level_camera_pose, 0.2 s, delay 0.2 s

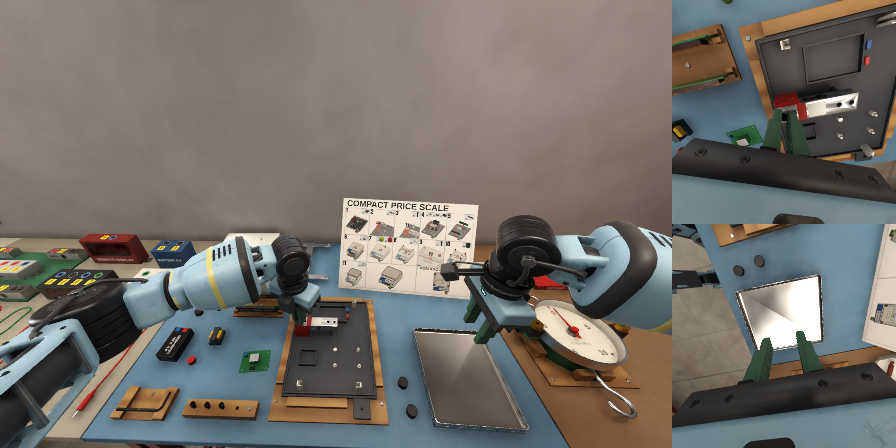R 276 416 262, -1 100 0, 2 0 100, 33. L -96 521 357, 0 100 0, 90 0 -45, 9. Base. Camera 601, 0 55 84, 100 0 0
R569604316499600500502500600033 L476630339500600500590500455009 B500500500

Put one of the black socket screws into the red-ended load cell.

L476631339500600500519500402006
